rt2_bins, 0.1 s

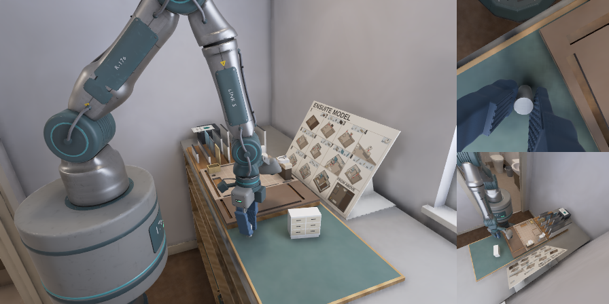R 430 -37 39, 0 0 -100, 54 84 0, 17. Base. Camera 345 -672 562, 6 91 -41, 99 -9 -7

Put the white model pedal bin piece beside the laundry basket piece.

0 128 128 133 128 128 128 228 128 128 128
